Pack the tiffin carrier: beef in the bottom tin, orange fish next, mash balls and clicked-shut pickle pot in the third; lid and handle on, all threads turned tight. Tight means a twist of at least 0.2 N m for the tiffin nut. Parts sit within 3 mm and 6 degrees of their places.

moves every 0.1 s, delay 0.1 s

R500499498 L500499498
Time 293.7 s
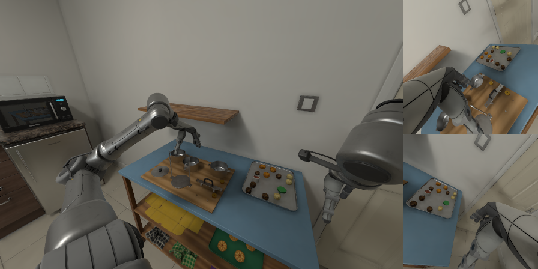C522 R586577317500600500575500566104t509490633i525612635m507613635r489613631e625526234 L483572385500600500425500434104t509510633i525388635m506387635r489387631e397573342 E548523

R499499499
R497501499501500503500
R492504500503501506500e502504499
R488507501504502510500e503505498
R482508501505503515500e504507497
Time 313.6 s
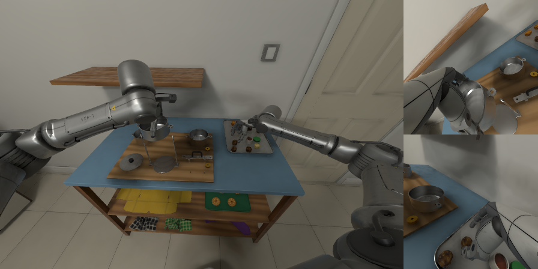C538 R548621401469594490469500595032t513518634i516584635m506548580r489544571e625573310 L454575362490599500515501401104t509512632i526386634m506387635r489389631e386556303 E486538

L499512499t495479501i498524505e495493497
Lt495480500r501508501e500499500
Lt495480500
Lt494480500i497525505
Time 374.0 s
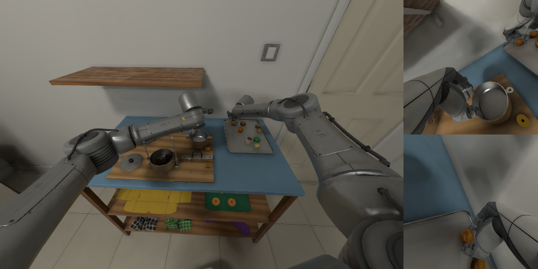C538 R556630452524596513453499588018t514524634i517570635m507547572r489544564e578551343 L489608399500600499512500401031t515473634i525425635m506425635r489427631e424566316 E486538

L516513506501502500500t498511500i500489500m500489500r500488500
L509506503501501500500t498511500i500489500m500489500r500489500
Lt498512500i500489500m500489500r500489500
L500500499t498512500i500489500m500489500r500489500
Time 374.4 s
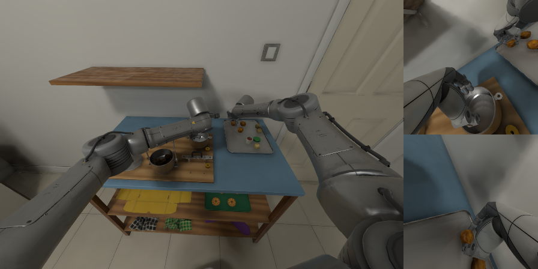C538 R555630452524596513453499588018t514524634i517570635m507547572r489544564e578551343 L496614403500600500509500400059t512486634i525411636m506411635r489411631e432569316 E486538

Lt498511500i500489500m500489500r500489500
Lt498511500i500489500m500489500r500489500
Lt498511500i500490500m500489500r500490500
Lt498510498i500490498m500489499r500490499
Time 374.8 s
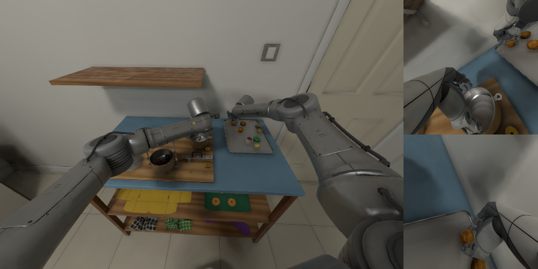C538 R556630452524596513453500588018t514524634i517570635m507547572r489544564e578551343 L496614403500600500509500400088t510501634i525397636m506397635r489397631e432569316 E486538

Lt499510496i500490496m500489497r500489497
Lt499511495i500490495m500489495r500488495
Lt499512494i500491495m500489494r500489494
Lt499512495i500490493m500489493r500490494
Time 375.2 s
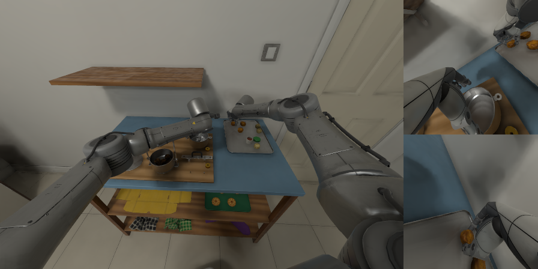C538 R556630452524596513453500588018t514524634i517570635m507547572r489544564e578551343 L496614403500600500509500400104t508514631i525387635m506383633r489383629e432569316 E486538

Lt498512495i500485490m500489492r500491494
Lt499510492i500485488m500490492r500491493
Lr500492494
Lr500495496
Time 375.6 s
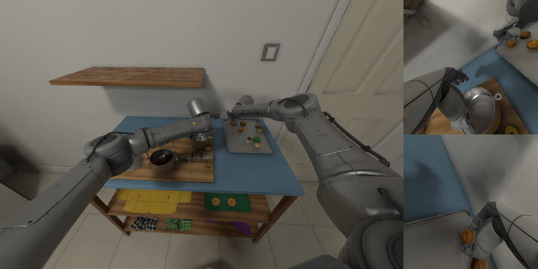C538 R556630452524596513453500588018t514524634i517570635m507547572r489544564e578551343 L496614403500600500509500400104t506530624i525372625m507369623r489371621e432569316 E486538

Lt500499502i500504503m500503502r500503503
L500504498t500495505m500505504r500505504
L500510499t500495505i500505504m500505504r500505504
L500515499t500496503i500505504m500504504r500506504
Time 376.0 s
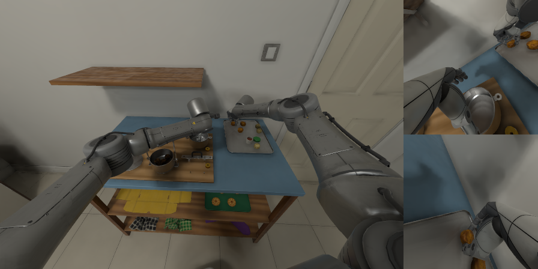C538 R556630452524596513453500588018t514524634i517570635m507547572r489544564e578551343 L496615403500600500509500400104t506530623i524371624m507369623r489369620e432569316 E486538

L499516499t500498502i500505504m500505504r500505504e505507499
L499515498t500498501i500505504m500505504r500505504e504506499
L499511498i500506504m500506504r500505503
L499506498t500498500i500506504m500505504r500506503
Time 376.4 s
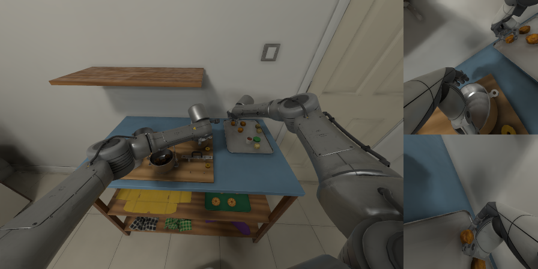C538 R556630452524596513453500588018t514524634i517570635m507547572r489544564e578551343 L497621403500600500509500400104t507526626i524376628m507374627r489375624e433572315 E486538

Lt501497500i500507504m500505503r500506503
Lt501496501i500507504m500506503r500504503
Lt501496501i500508503m500506503r500504503
Lt501495503i500507502m500505503r500504503
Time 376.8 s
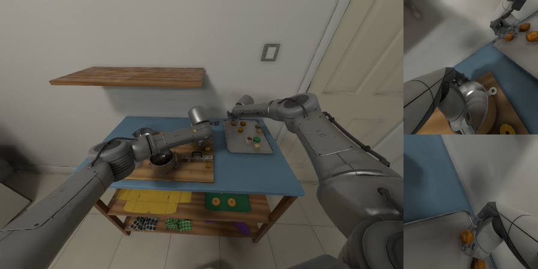C538 R556630452524596513453500588018t514524634i517570635m507547572r489544564e578551343 L497624403500600500509500400104t507522627i524384633m506382632r489382629e433574315 E486538

Li501500500m500505502r500506502
Lt500499500i500497499m500505501r500506501
Lt500500499m500505500r500506500
Lm500505500r500504500
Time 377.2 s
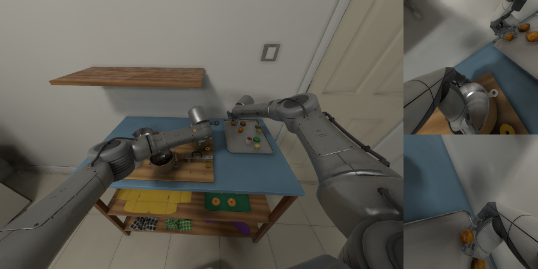C538 R556630452524596513453499588018t514524634i517570635m507547572r489544564e578551343 L497623403500600500509500400104t508520628i525387635m506388635r489389631e433573315 E486538

Lm500505500r500505500
Lm500505500r500505500
Lm500505500r500505500
L499498499t500494502i500503501m500502500r500501500
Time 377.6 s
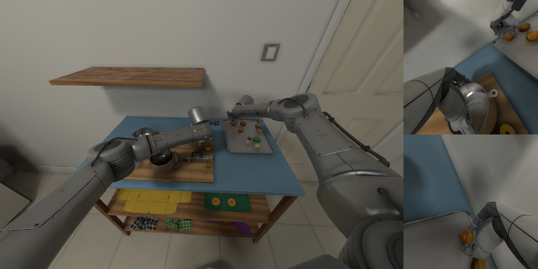C538 R556630452524596513453500588018t514524634i517570635m507547572r489544564e578551343 L497623403500600500509500400104t508521627i524388635m506394635r489395631e433573315 E486538

L499495499t500483505i500510503m500504500
L500488499t500471507i500517504m500508501
L498480497t499471505i499518503m500511500r500506501
L493474495t499474504i498519504m500514500
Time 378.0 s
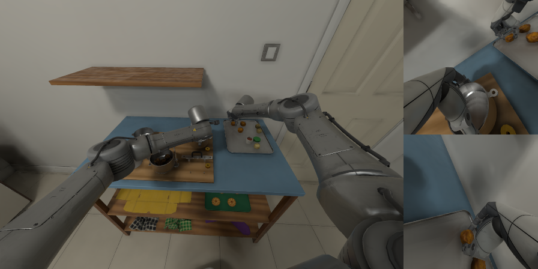C538 R556630452524596513453500588018t514524634i517570635m507547572r489544564e578551343 L497623403500600500509500400104t508517629i525389635m506393635r489395631e433573315 E486538

L486470491t498477502m500517500
L474467483500501500500t498478502r500509501
L463464477t498478502i498523505e455485495
L456460474t497478502
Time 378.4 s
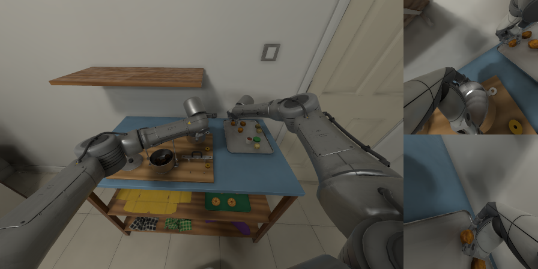C538 R555630452524596513453500588018t514524634i517570635m507547572r489544564e578551343 L491610399500600501508501400104t508513631i525386634m507389635r489392631e425569315 E486538

L455457473499501500500t497478502r501509501
L456456472t497479502
L456457470t497479502
L456457469499501500500t497479502e457479482
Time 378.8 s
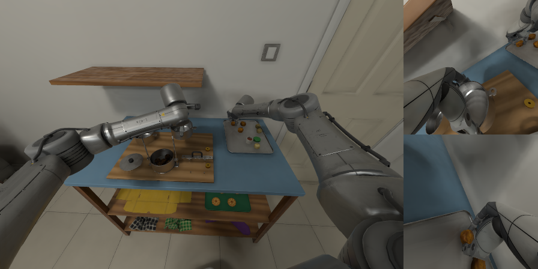C538 R556630452524596513453500588018t514524634i517570635m507547572r489544564e578551343 L474594389500600501507501400104t508514631i525387635m507389635r489391631e404562311 E486538

L458459467t496479502i498523505
L465462464t496479502
L475469461t496480502
L486478462t496480502i497523505
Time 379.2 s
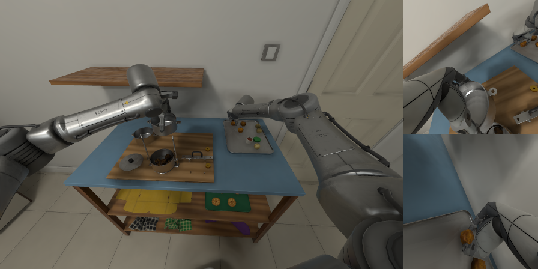C538 R556630452524596513453500588018t514524634i517570635m507547572r489544564e578551343 L457578376501600501507501400104t508515631i526386634m507389635r489391631e387554303 E486538

L493489466499501501500t496480502
L498502476t496480501
L500512486t495481501
L500518493t495481501i497524505r501510501
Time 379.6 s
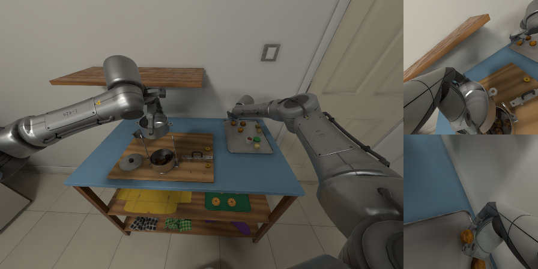C538 R556630452524596513453499588018t514524634i517570635m507547572r489544564e578551343 L453573363500600501506501400104t508515631i526386634m507390635r489392631e380552298 E486538

L499517497499500500500t495481501
L499510498t495481501
Lt495481502
Lt495482502
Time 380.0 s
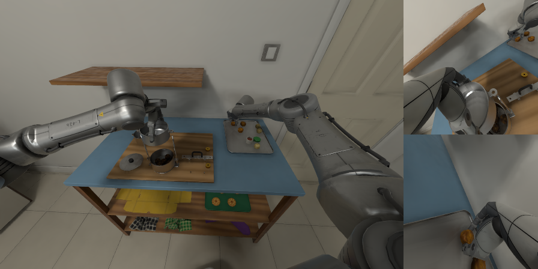C538 R556630452524596513453500588018t514524634i517570635m507547572r489544564e578551343 L453579362500600500506500400104t508515631i526387635m507392635r489394631e379556297 E486538

Lt495482502r501508501
L500499499t495480502m500514500
Lt495480502i497521504m500513500
Lt495480502
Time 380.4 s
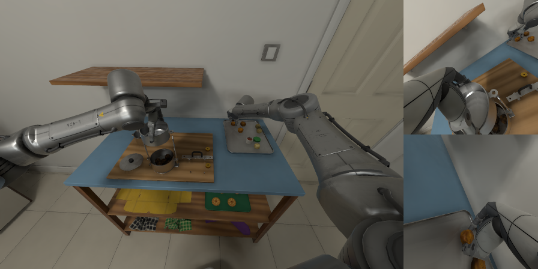C538 R556630452524596513453499588018t514524634i517570635m507547572r489544564e578551343 L453579362500600500506500400104t508517630i525389635m507393636r489395632e379556297 E486538

Lt495480502
Lt494481502
L500499499t494481502
Lt494480502
Lt494480503
Lt494480502
Lt494480502i497522504
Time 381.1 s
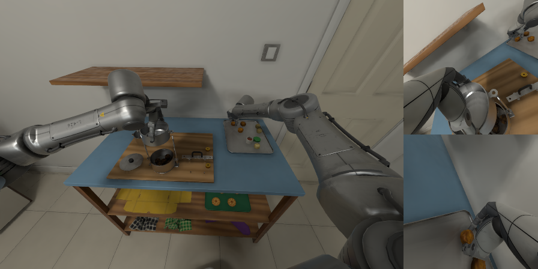C538 R556630452524596513453500588018t514524634i517570635m507547572r489544564e578551343 L454580362500600500506500400104t508516630i525389635m507393636r489395632e379557297 E486538

L500502499t495480502
L501507499500500499500t495480502r502507501
L501510499t494480502
L500510498t494480502
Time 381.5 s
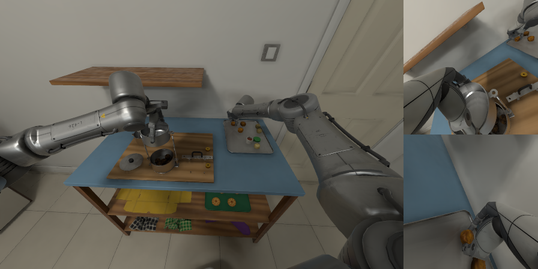C538 R556630452524596513453500588018t514524634i517570635m507547572r489544564e578551343 L454580362500600500506500400104t508516630i525389635m507393636r489395632e379558297 E486538

L499509498t494480502r501506501
L499508498t495480502
L500513499t495480502e499508498
L500521499t495481502r501505500e500511498
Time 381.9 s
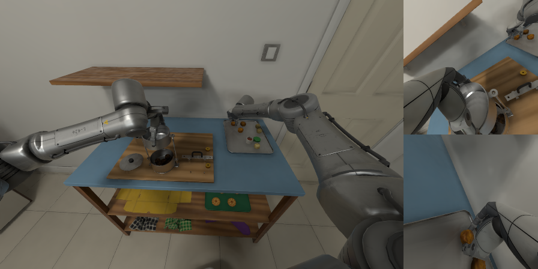C538 R556630452524596513453500588018t514524634i517570635m507547572r489544564e578551343 L454585362501600500506500400104t508516630i525389635m507393636r489395632e379561296 E486538

L499530499t495481502
L499536498t495481503
L500537498t495480503r501506501
L500532498t495480503
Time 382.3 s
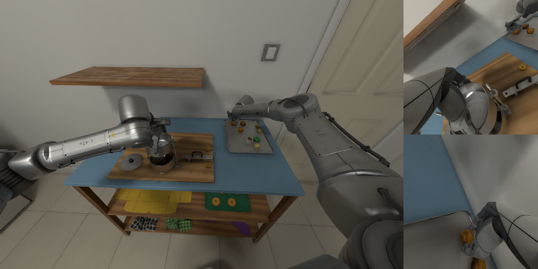C538 R556630452524596513453500588018t514524634i517570635m507547572r489544564e578551343 L454597362501600500506499400104t508516629i525389635m507394636r489395632e378567295 E486538

L499525499t495480503
L499517499t495480503i497522504r501505500
L500509499t495479503
Lt495479503
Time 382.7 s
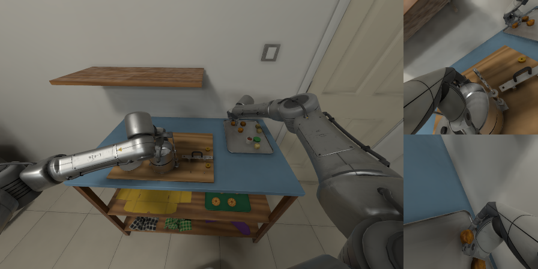C538 R556630452524596513453500588018t514524634i517570635m507547572r489544564e578551343 L454609362501600500506500400104t508517629i525390636m507394636r489396632e379575292 E486538

Lt495479503
Lt495479503r502506501
Lt495479503
Lt495479503
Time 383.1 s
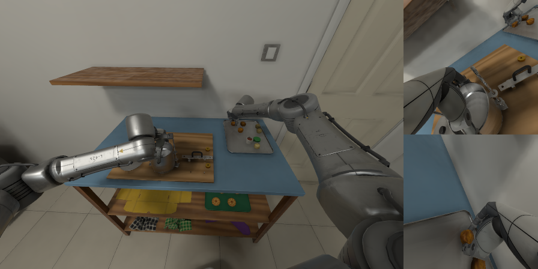C538 R556630452524596513453499588018t514524634i517570635m507547572r489544564e578551343 L454609362501600499506499400104t508517629i525391636m506394636r489396632e379575293 E486538

Lt495479503r501505500
Lt495479503
Re500512500 Lt495479503
Re504520498 Lt495479503r501506501
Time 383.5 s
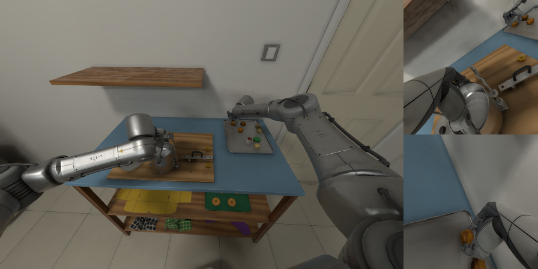C538 R556630452524596513453500588018t514524634i517570635m507547572r489544564e578551343 L454609362500600499506499400104t508517629i525391636m506394636r489396632e379575293 E486538

R500499497e504524499 Lt495479503
Re502524498 Lt495479503
Re500525498 Lt495479503r502505500
Re498525498 Lt495479503
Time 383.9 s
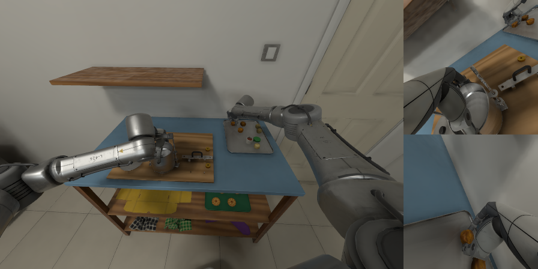C538 R556630452524596513453500588018t514524634i517570635m507547572r489544564e581558342 L454609362501600499506499400104t508517629i525391636m506394636r489396632e379575293 E486538

Re495525499 Lt495479503i496521504
Re493525498 Lt495479503
Re490525499 Lt495479503r501506501
R499498498e488523499 Lt495479503
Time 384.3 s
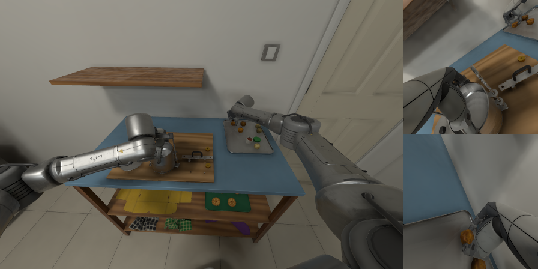C538 R556630452524596513453500588018t514524634i517570635m507547572r489544564e582568340 L454609362501600499506499400104t508517629i525391636m506394636r490395632e379575293 E486538

Re485522499 Lt495479502m501513500
Re484520499 Lt495479502
Lt495480502r502505500
Lt495480502
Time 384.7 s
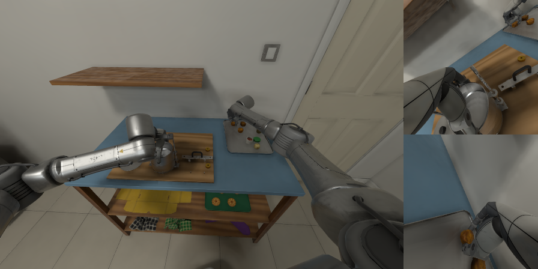C538 R556630452524596513453500588018t514524634i517570635m507547572r489544564e579577339 L454610362500600499506499400104t508516630i524391636m507393636r489395632e379575293 E486538

R500498499 Lt495480502
Lt495480503r501507501
Lt495480502
Lt496486502i498515503m500509500r501505501
Lt499495500i499504501m500503500r501502500
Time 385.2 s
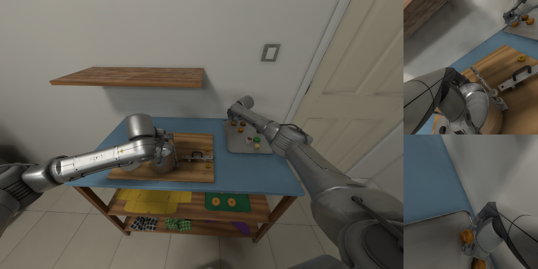C538 R556630452524596513453500588018t514524634i517570635m507547572r489544564e579578339 L454609362500600499506499400104t508516630i525390636m507393636r489395632e379575293 E486538

R499496498 L499499499t500501499i500501500m500501500r501500500
R500488498 Li499500500m500500501
R500480498 L500496498t500501499i500499499r500499500
R498475496500501500500 L500489498t500500499m500499500r500499500
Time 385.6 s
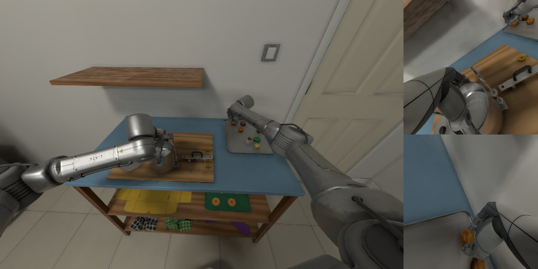C538 R556629452524596513453500588018t514524634i517570635m507547572r489544564e579577338 L454609362501600499506499400104t508518629i525389635m507392636r490394632e379575292 E486538

R494476492500503500500 L500479499t500503499i500497498m500497500r500496500
R485480484500505499500 L499469499t499507498i500490495m500490496r500490498e499479506
R475485474499506499500 L499463499t499510497i500486493m500484491r500488495
R463490462499507499500 L499459499t499510494i500485491m500487491r499481489
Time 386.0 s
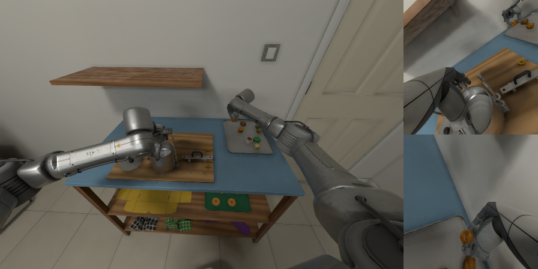C538 R554620451525596513455499589018t514524634i517570635m507547572r489544564e583575338 L454604362501600500505500400104t508520627i525387634m507389636r490391632e378571294 E486538

R455491455499508499500 L499461499t499510492i500487490m500489491r499482487
R451493451498509498500 L498468499500501500500i500491493m500489492
R449491451498509498500 L494478502500502500500t499511493r500494495
R448489451498509498500 L484492507500503500500t499513493
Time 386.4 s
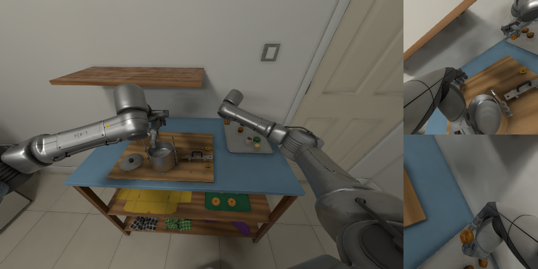C538 R539616435527596510465500594018t514524634i517569635m507547572r489544564e586580336 L454588362501600500505500400104t508521627i525370623m507373625r489370620e378561296 E486538

R448487452498510499500 L474503513500504500500t499512493
R448485454498510498500 L463514519500505500500t499506495
R448484454497510498500 L454520525500507500500t500499499
R448483454497511498500e455498509 L447520529501510500500t500499500
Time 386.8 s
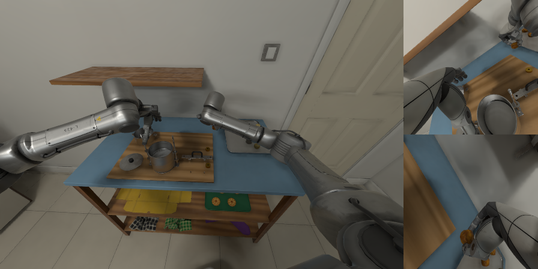C538 R516611413530595504480502598018t514524634i517569635m507547572r489544564e577583337 L444587368500600499499499400104t506532620i525367621m507366621r489366617e374561292 E486538

R447482455497511498500 L444518531501511500500t500500499
R446482456498512498500e445494507 L443519531501512500500
R445484457497512498500e452469512 L445520531501512500500
R444485458497512498500e458437517 L444521532502511500500
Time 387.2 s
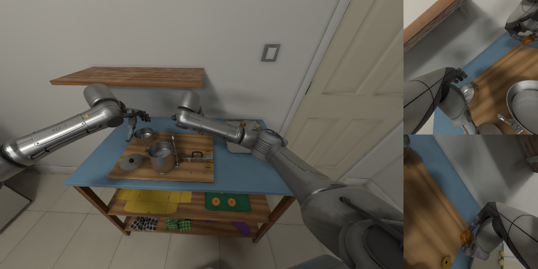C538 R495604395532595496496505600018t514524634i517570635m507547572r489544564e559583340 L423595380500600498484499401104t507531620i525367621m507366621r489366617e368563285 E486538

R446484460497513498500e457426513 L446519532502510500500
R446486460497515499500e447433504 L450518530501509501500
R447487459497515499500 L456515526501508501500
R455488458497515499500e447452490 L468511519501505501500
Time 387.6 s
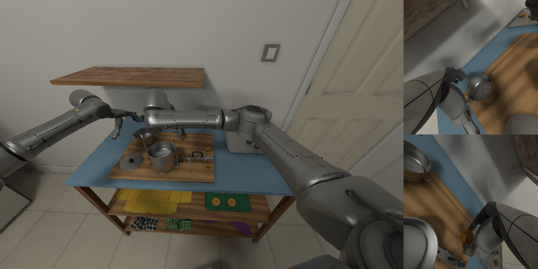C538 R475600380533594489511508599018t514524634i517570635m507547572r489544564e541558345 L403603392501600499470499405104t507531620i525367621m507366621r489366617e369564286 E486538

R466489458497514499500e456454487 L480507512502503501500
R481493463497512500500e470465489 L493501505
R492500471497510500500e481481492
R498511483498507501500e489492496
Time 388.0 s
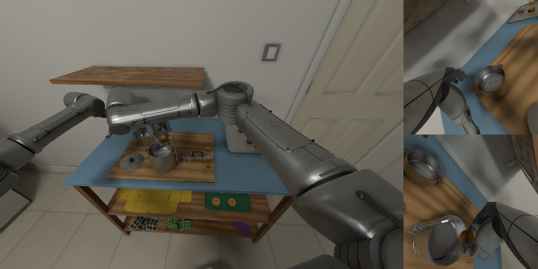C538 R458595363532592479532510594018t514524634i517570635m507547572r489544564e523539341 L391607400500600500463500407104t507531620i525367621m507366621r489366617e373564289 E486538

R500522492499505500500e492496496 L502500499
R501530497e491497496
R501530499e492497496
R501526499e492496496
